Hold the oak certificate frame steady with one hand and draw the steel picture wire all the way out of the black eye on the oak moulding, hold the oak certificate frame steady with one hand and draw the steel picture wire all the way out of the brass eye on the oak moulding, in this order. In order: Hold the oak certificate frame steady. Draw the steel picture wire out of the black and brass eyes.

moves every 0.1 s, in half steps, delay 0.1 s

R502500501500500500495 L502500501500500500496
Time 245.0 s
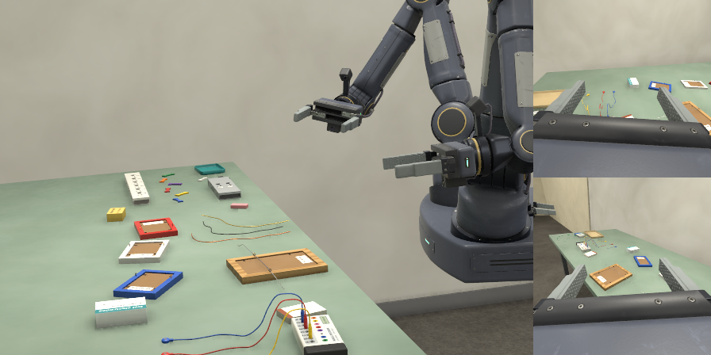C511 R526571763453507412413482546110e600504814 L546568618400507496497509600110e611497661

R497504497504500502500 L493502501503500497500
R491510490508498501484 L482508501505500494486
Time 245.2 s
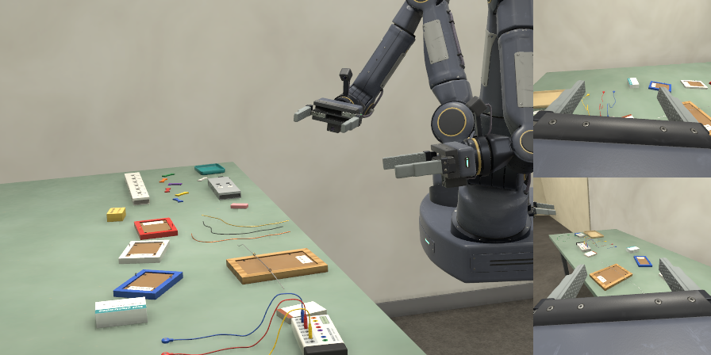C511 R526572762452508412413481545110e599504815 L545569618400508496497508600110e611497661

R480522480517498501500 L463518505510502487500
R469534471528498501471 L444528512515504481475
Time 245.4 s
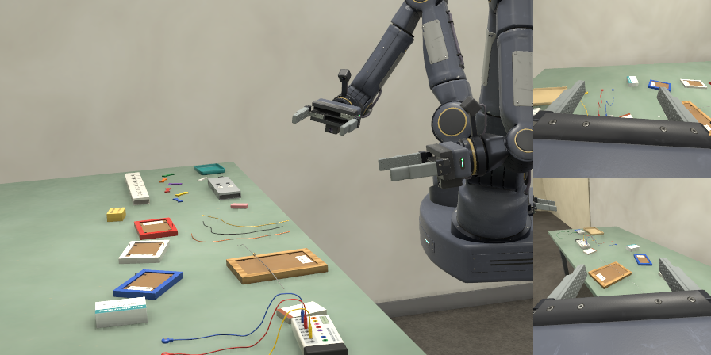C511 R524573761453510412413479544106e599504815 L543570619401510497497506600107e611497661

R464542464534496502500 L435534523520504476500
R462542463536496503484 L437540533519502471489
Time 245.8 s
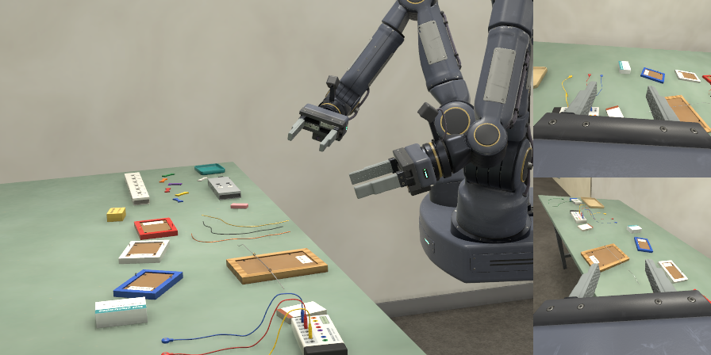C511 R515583753456534417412467534068e592505814 L528579626405531503500491600075e613498660

R458544462538496504500 L449546556515502472500
R460542462538496504488 L453546560513500471490
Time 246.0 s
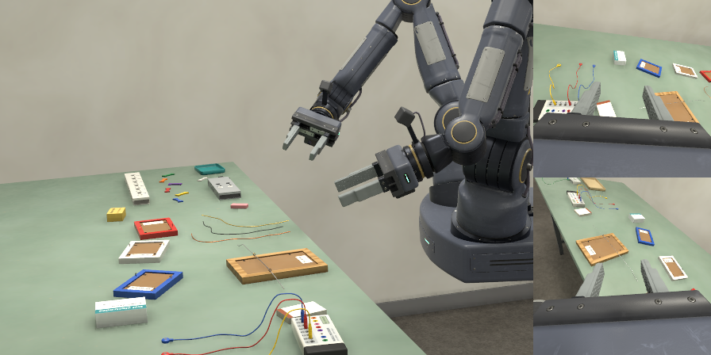C511 R511586749457542420412463529055e590505813 L524582630408538505500487599064e613498660

R462540463536496503500 L461544562513500471500
R460540462536496503487 L465542563512500473489
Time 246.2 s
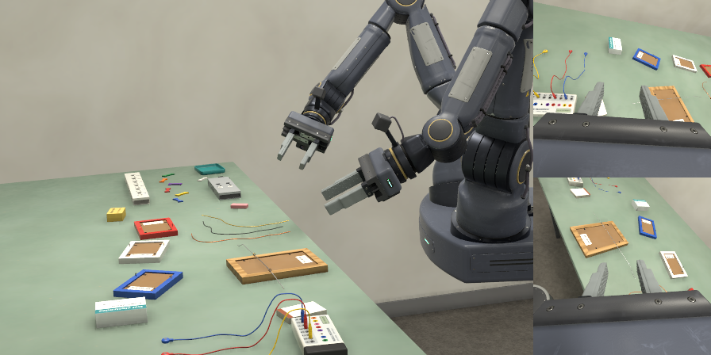C511 R507591745458552426412459522043e585506812 L519587636412547507498483598054e613498658

R459542464536496503500 L466544566510500472500
R461540465536496503488 L471544566509498471489
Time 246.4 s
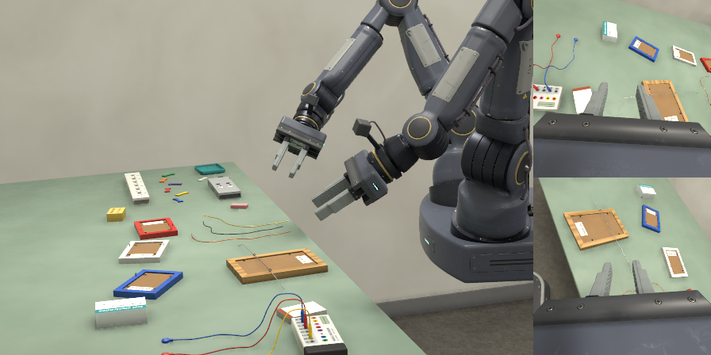C511 R502596741458561432412456515030e579507808 L515592643418556509496479598043e611499655

R459540464538496504500 L473546569508498473500
R460540467535496505500 L477546566506496472500
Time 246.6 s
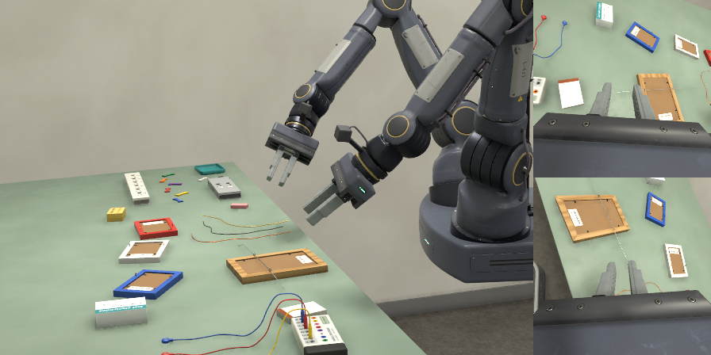C511 R496601737459571443412453505019e572507797 L511598652426566510492476597032e606501650

R462542468535496505500 L477546566506496472500
R459544469538496504500 L478548569504496471500
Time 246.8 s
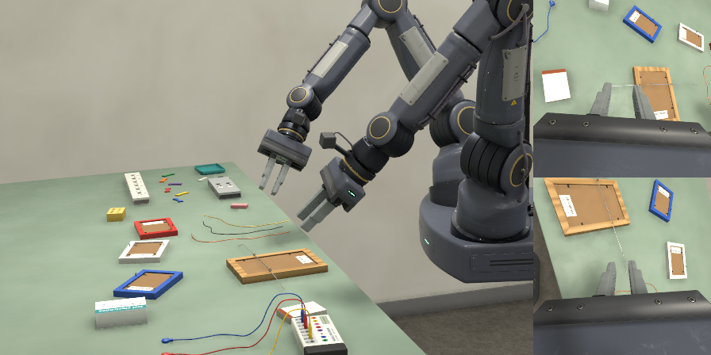C511 R492606733459577452412452497019e568507786 L508603660433573511488475596032e600502646

R461542469536498503500 L482550564503494473500
R464544473535498505500 L484552565503492473500e414524488
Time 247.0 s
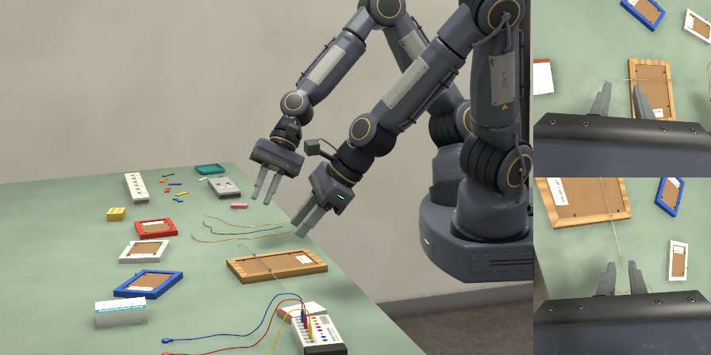C511 R487611730459583462413452490019e565509773 L506609666441580510483476596032e592505643

R470544478533496504500 L484550556502492477500e417526496
R474544484530496502500 L488548547501492478500e420528497
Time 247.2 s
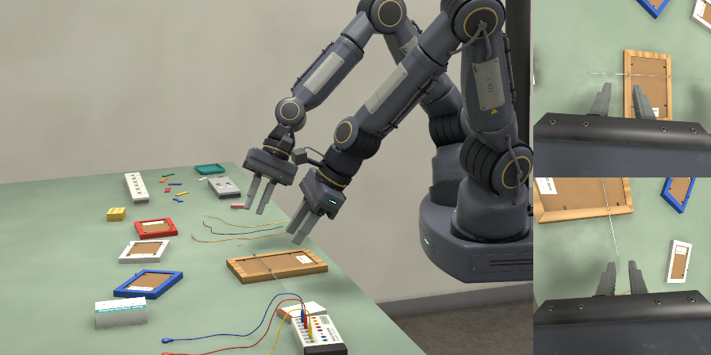C511 R484614728458586469413452484019e565510766 L505613671446584509479476595032e587506643

R483536490523498503500 L492540532498494484500
R491524496516498503500 L496528518499496488500
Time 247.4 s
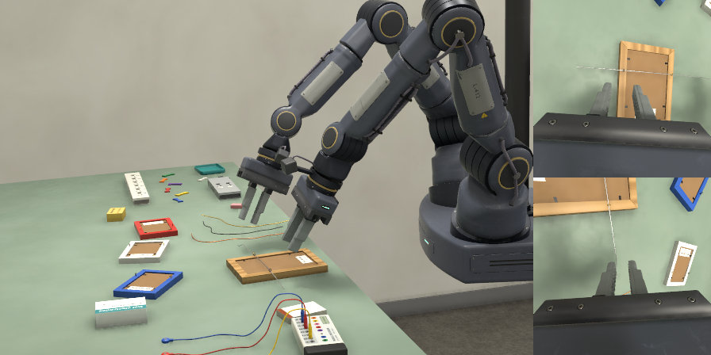C511 R481620726458588479414454477019e563516752 L503619676453588507474479594032e576510643

R497512501 L499514506
L501504503
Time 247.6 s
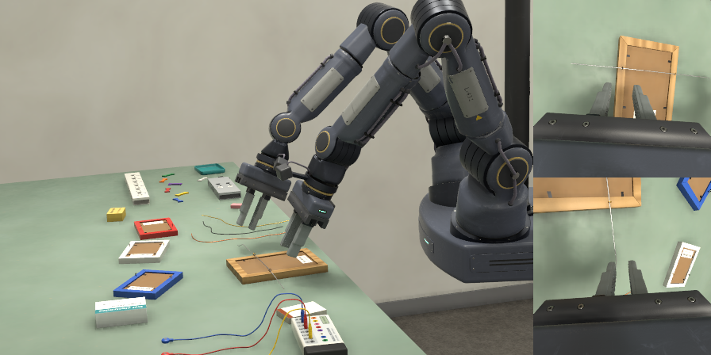C511 R481621726458589482414455475019e563517750 L503621677456589507473480594032e574511643

hold
L501498503500500500500
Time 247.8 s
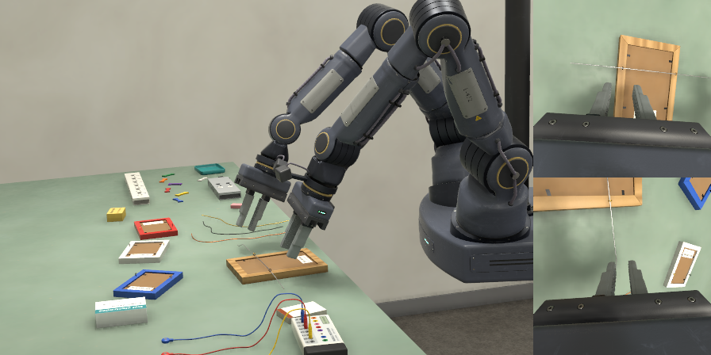C511 R481622726458589482414455475019e563517749 L503621677456589507473479594032e573511643

hold
hold
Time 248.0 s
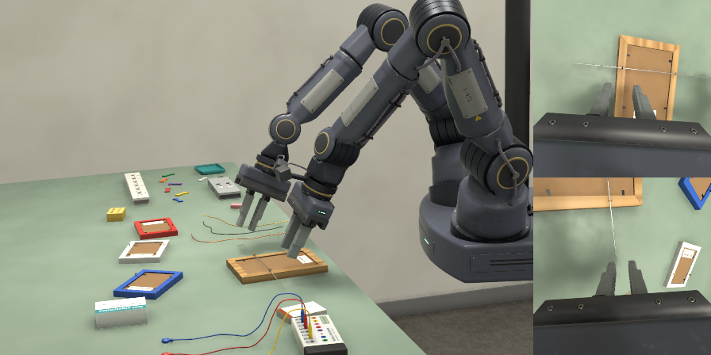C511 R481622726458589482414455475019e563517749 L503621677456589507473479594032e573512643

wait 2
R504498502 L504498502
L504496502
hold
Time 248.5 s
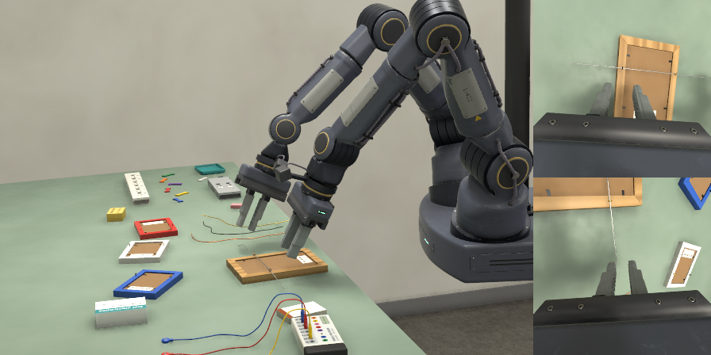C511 R481622726458589482414455475019e563517749 L503621677456589507473479594032e573511643

hold
R501500503 L501502503
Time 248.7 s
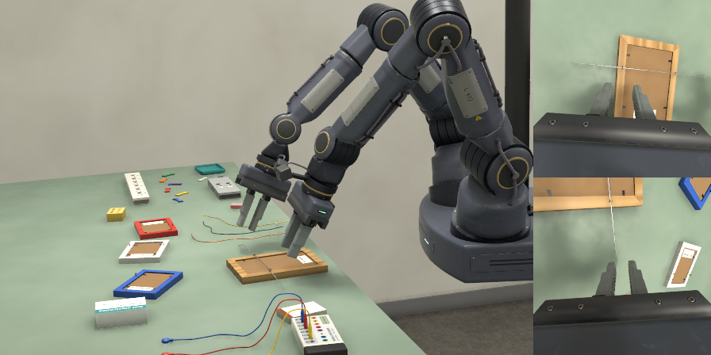C511 R481621726458589482414454475019e563517749 L503621677456589507473479594032e574511643

R499514502 L498514504
R496528500 L496528505
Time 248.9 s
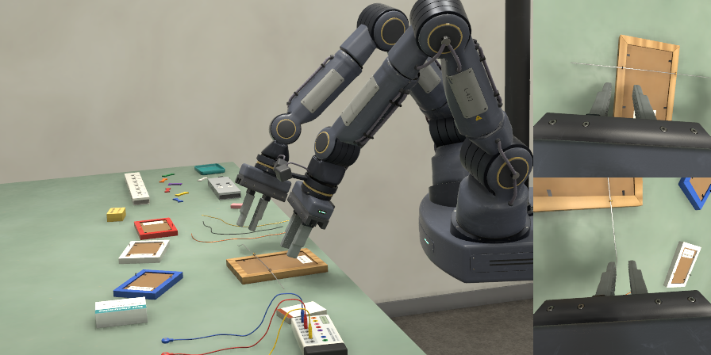C511 R481622726458589482414454475019e563517749 L503621677456589507473479594032e573511643

R494538499 L494536504
R495538498 L494536504
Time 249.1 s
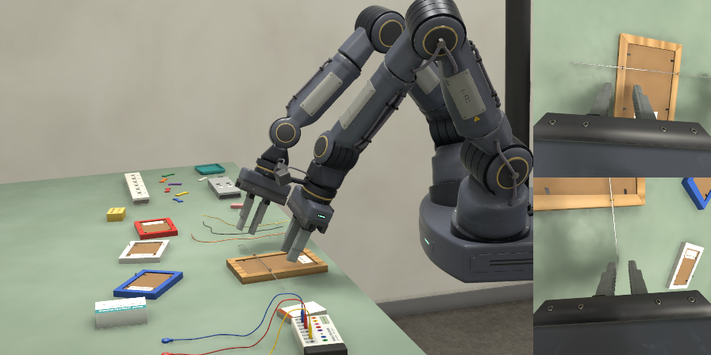C511 R480626726458589482414455475019e560520749 L502625677456589507473479594032e568514644

R496530498 L495528502
R498520499 L497518501
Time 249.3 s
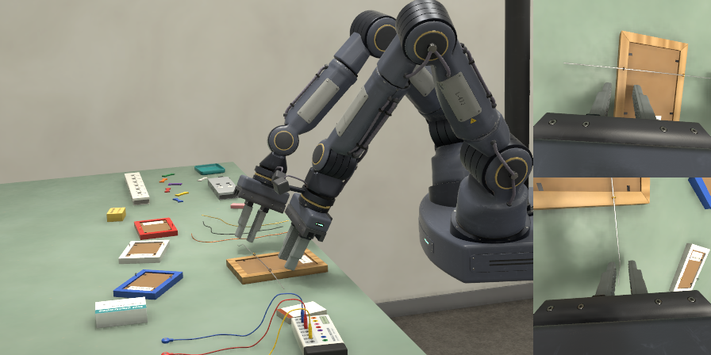C511 R479629725458589482414455475019e559521748 L501628677456589507473479594032e567515644

R500506500 L501508503
hold
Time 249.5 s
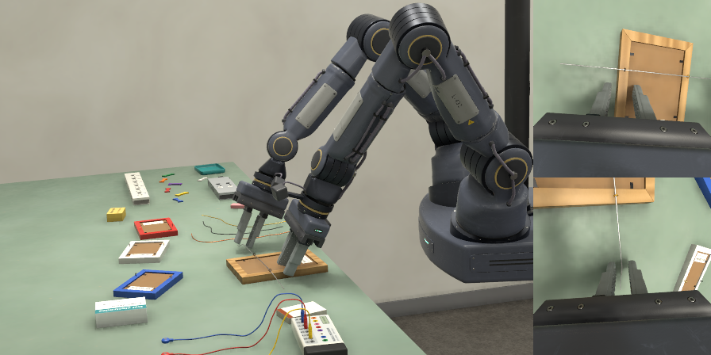C511 R479631725458589482414455475019e557523748 L501631677456589507473479594032e564516644

hold
R502498501500500500481 L502498501500500500479
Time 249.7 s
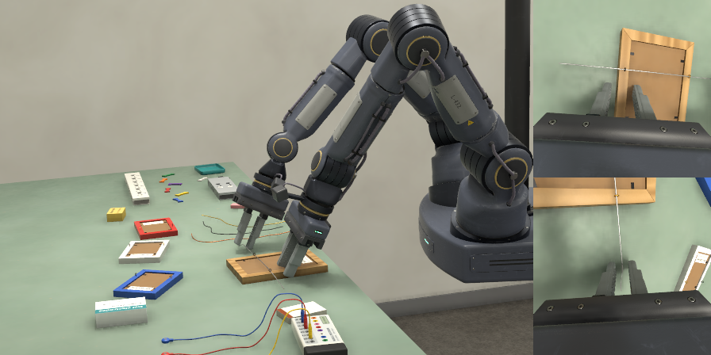C511 R479632725458589482414454475019e557523748 L501631678456589507473479594032e564516644

hold
hold
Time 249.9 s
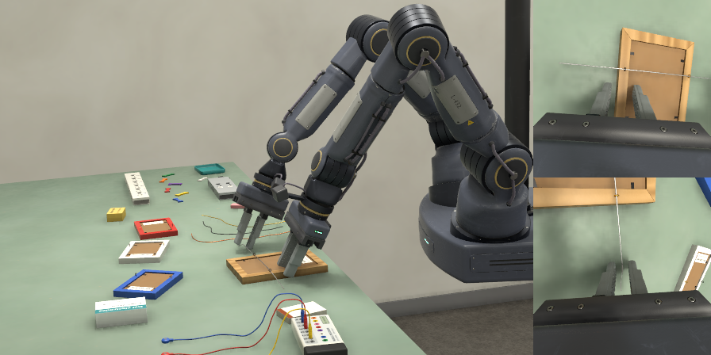C511 R479632725458589482414455475019e557523748 L501631678456589507473479594032e564516644

hold
hold
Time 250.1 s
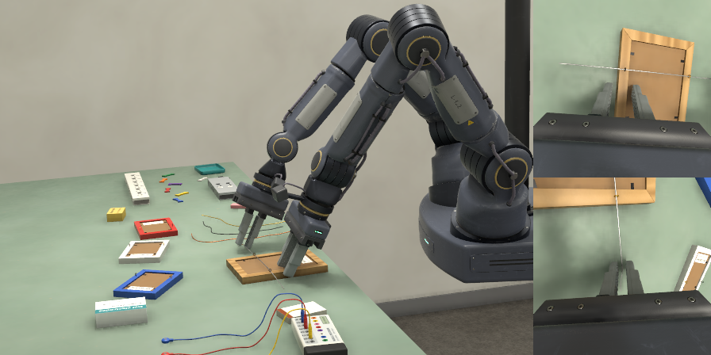C511 R479631725458589482414455475000e557523748 L501631678456589507473479594016e564516644

hold
hold
L502500501500500500495
L502500501500500500504
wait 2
R498498514
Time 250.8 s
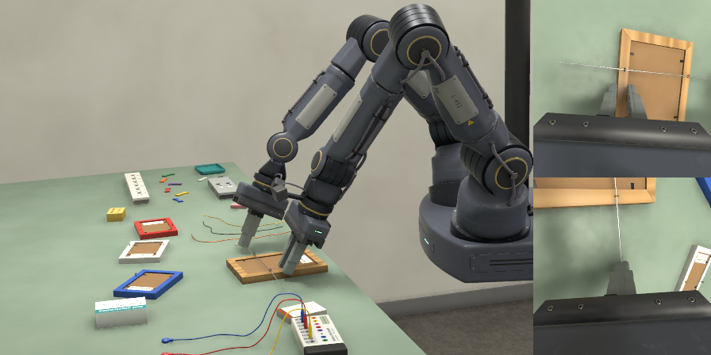C511 R479632725458589482414455475000e557523748 L501631678456589507473479594015e564516644

R492498527
R487496549
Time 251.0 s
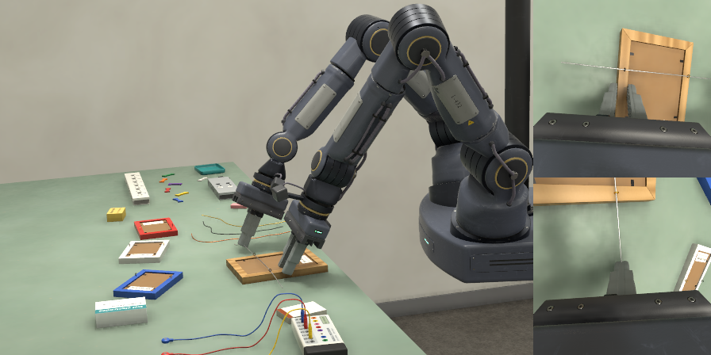C511 R478631727458589482414455475000e557523749 L501631678456589507473479594015e564516644

R481490566
R477486582
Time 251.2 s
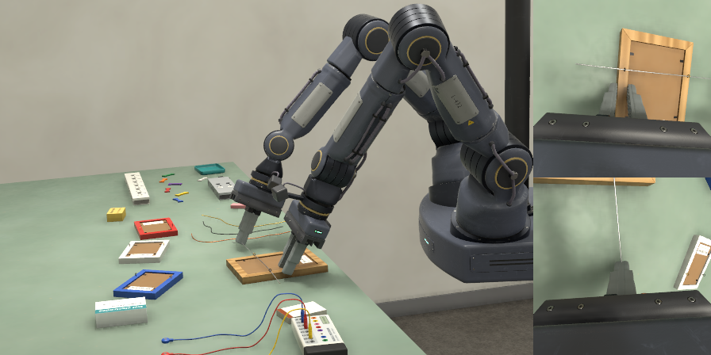C511 R476631734458589482414454475000e554522755 L501631678456589507473479594015e564516644

R474484587
R473484591
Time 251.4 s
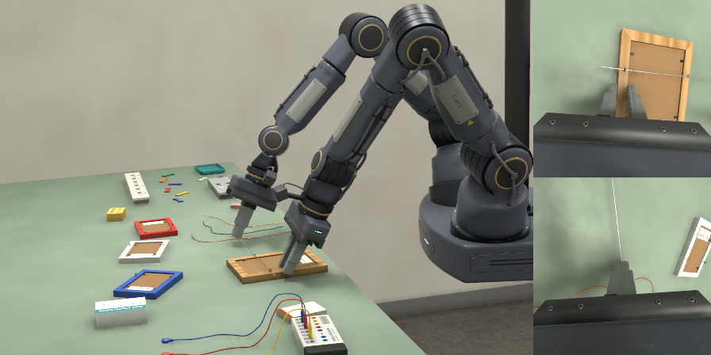C511 R474630741458589482414455475000e553521759 L501631678456589507473479594015e564516644

R471486594
R470490592500498500500
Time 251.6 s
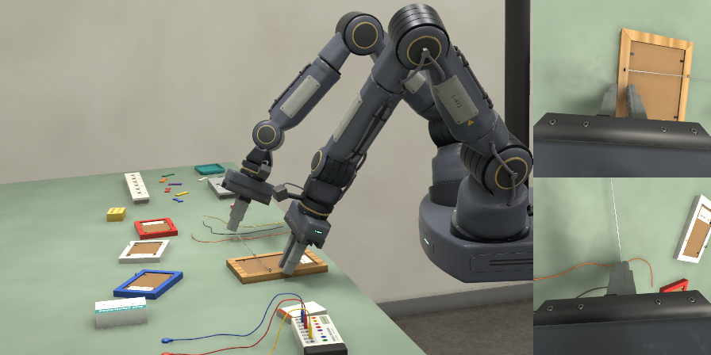C511 R471628751458589482414455475000e552521766 L501631678456589507473479594015e564516644

R469494589
R470496587
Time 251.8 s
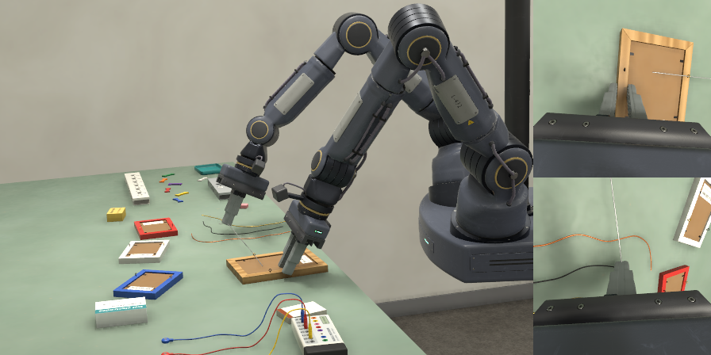C511 R468628760458589482415455474000e550521773 L501631678456589507473479594015e564516644

R472498588
R475498585
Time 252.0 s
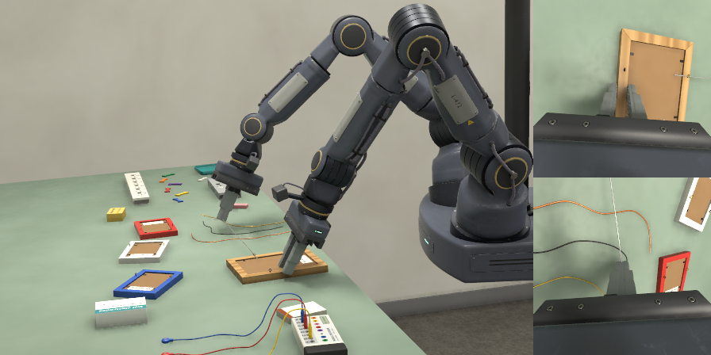C511 R465627770458589482415455474000e549523780 L501631678456589507473479594015e564516644

R477500575
R483510563
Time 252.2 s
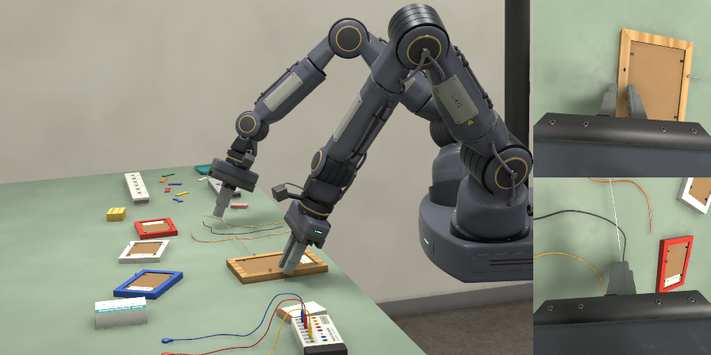C511 R462627779458589482415455474000e547524785 L501631678456589507473479594015e564516644

R489520543
R494520524
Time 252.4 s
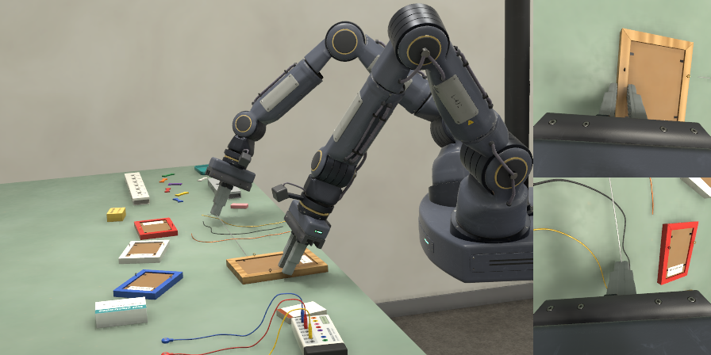C511 R460630786458589481415455474000e545528791 L501631678456589507473479594015e564516644

R498516510
R501508503
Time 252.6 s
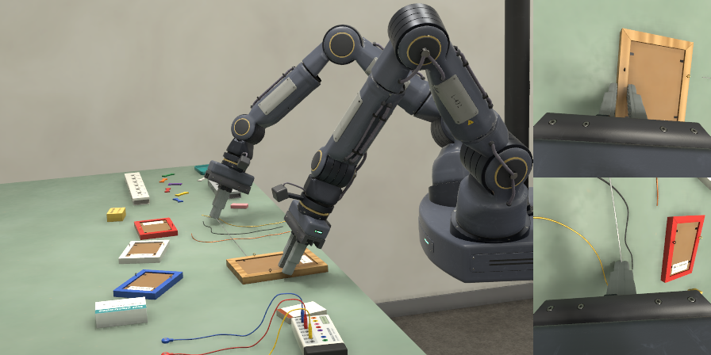C511 R460631787458589481415455474000e545528792 L501631678456589507473479594015e564516644

hold
hold
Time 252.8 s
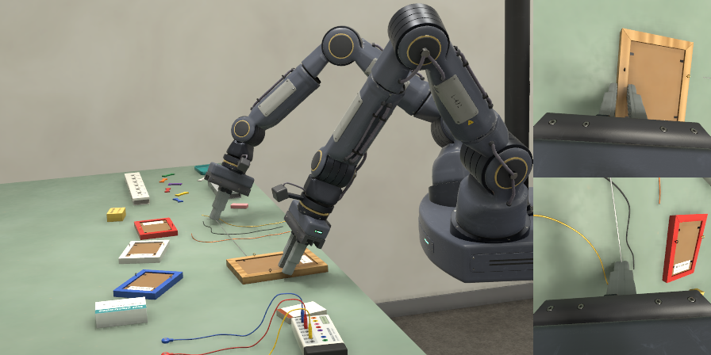C511 R460632787458589482415455474000e544529792 L501631678456589507473479594015e564516644

hold
hold
R502500501500498500515 L502500501500498500517
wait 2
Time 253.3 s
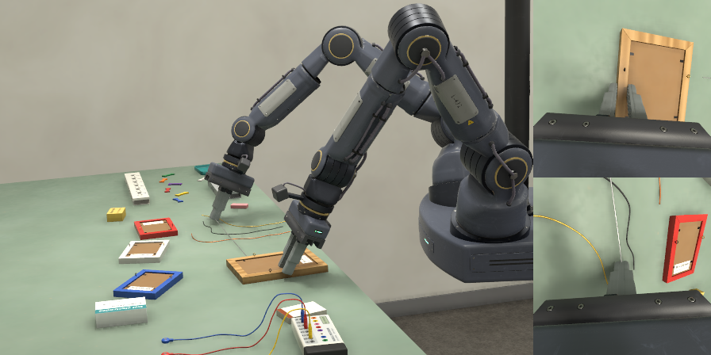C511 R460632787458589481415455474000e544529792 L501631678456589507473479594015e564516644

R501498498
hold
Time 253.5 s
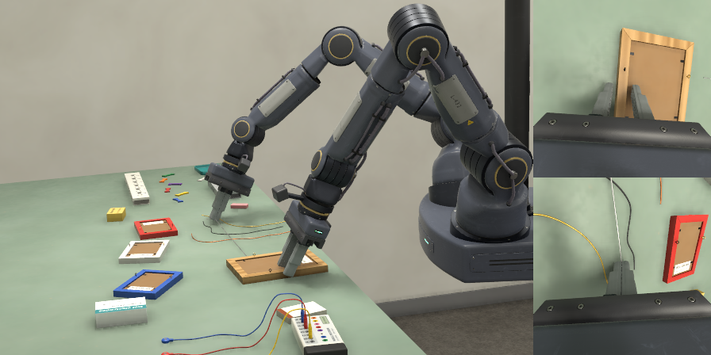C511 R460632787459589481415455474014e544529792 L501631678456589507472479594032e564516644

hold
R502496501 L502496501
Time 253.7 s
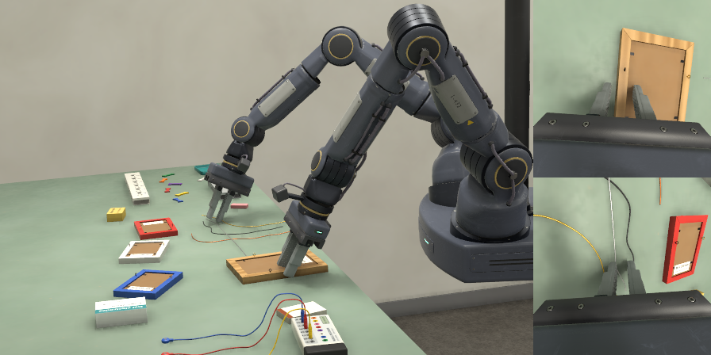C511 R460632787458589481415455474015e544529792 L501631678456589507472479594032e564516644

R505484502 L504484500
R510466502500500500515 L509468500500500500515
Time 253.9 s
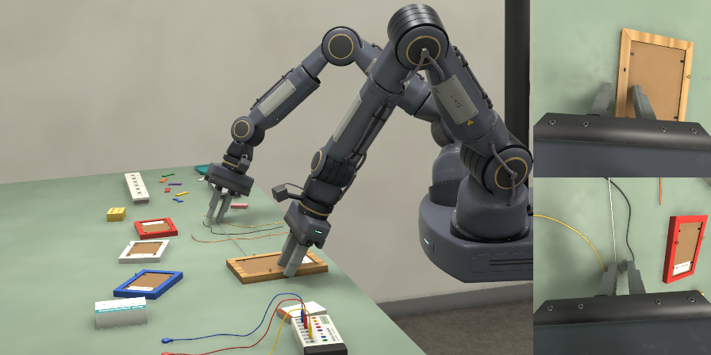C511 R460632787459589481415455474015e544529792 L501631678456589507472479594032e564516644

R520444505 L521446498
R532428506502500501540 L533428499500500500540
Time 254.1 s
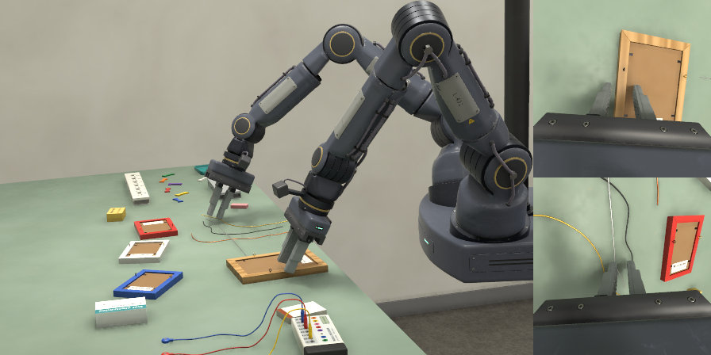C511 R460629787459589481415455474015e546527792 L501628678456589507472479594032e567514644

R545420507500500500540 L546420501500500500540
R552424506500500500540 L553426499500502500540
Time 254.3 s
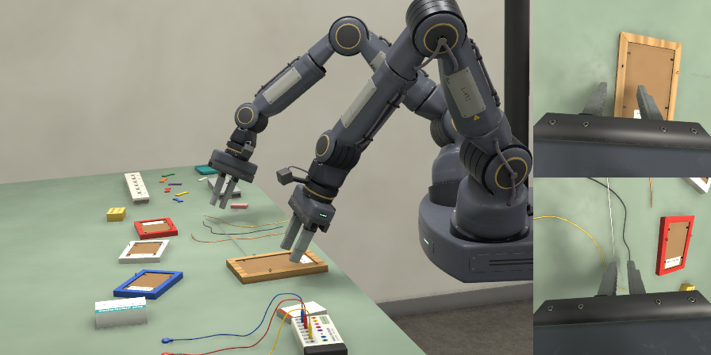C511 R463622788458589482415455473015e550522792 L504621677456589507472479594052e575510644

R548442506500500500540 L548442500500502500540
R538460504500500500540 L538460499500500500529
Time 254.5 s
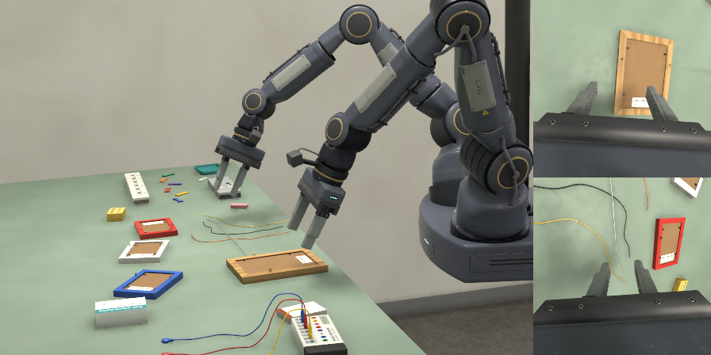C511 R470612788458589482415454474051e560513792 L511611677455589507473479594088e589505645

R519480502500500500540 L520482500
R507492499500500500538
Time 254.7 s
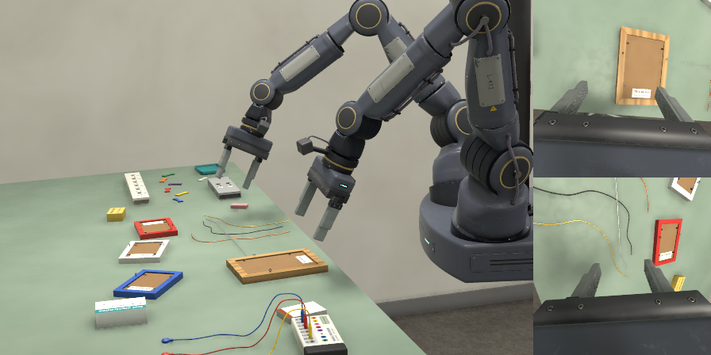C511 R473609788458589482415454474072e561512792 L514608677455589507473479594109e592504645

L502500501
R502500501
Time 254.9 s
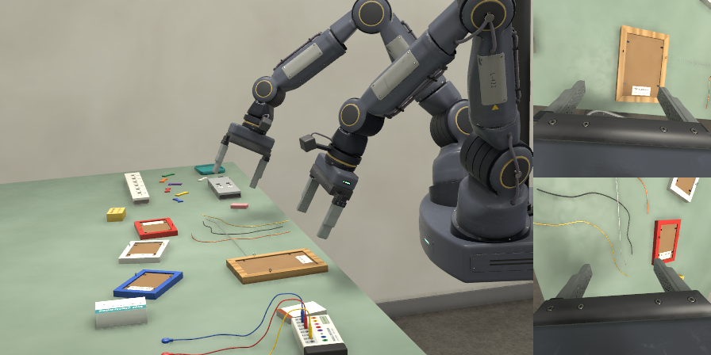C511 R473608788458589482415454474101e562512792 L515607677455589507473479594110e593503646

hold
hold
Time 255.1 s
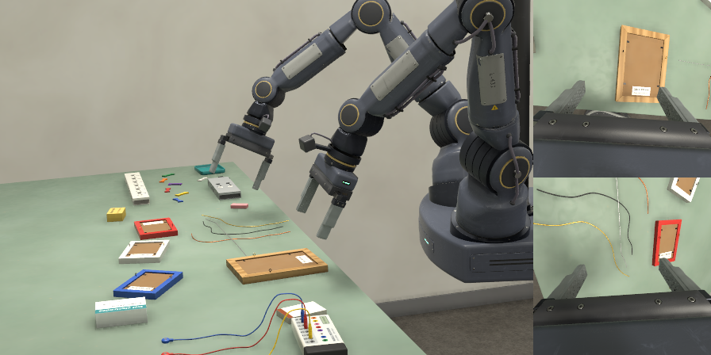C511 R473608788458589482415454474110e562512792 L515608677456589507473479594110e593503646

hold
hold
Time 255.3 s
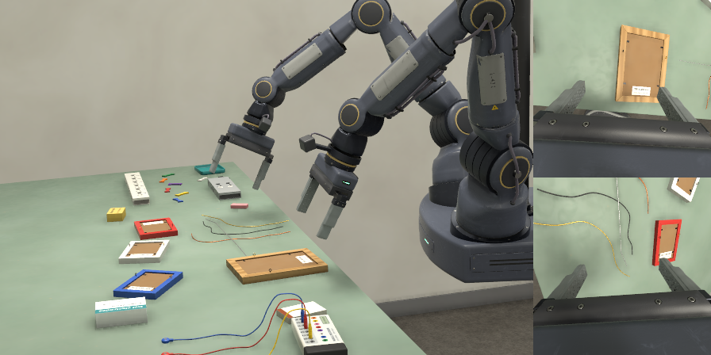C511 R473608788458589482415454474110e562512792 L515608677456589507473479594110e593503646

hold
hold
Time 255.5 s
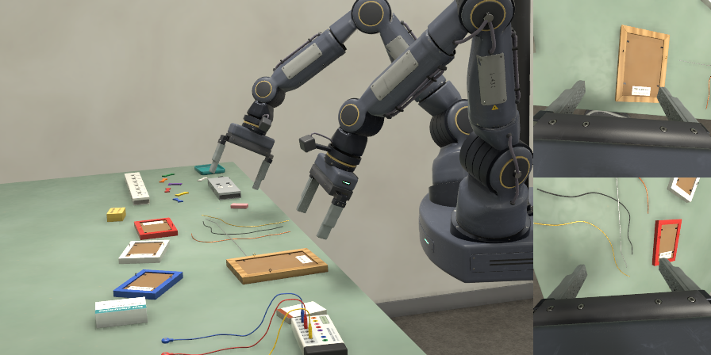C511 R473608788458589482415454474110e562512792 L515608677456589507473479594110e593503646

hold
hold
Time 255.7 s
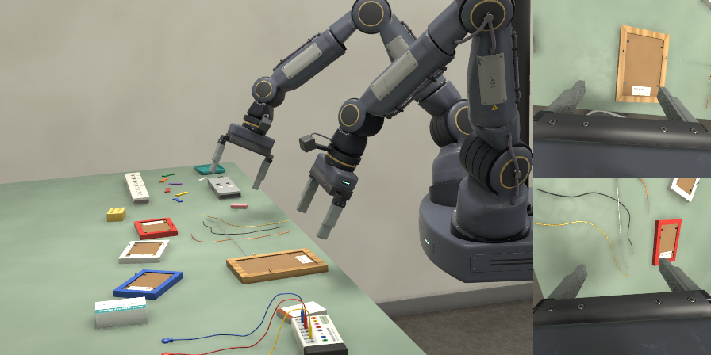C511 R473608788458589482415454474110e562512792 L515608677456589507473479594110e593503646

done
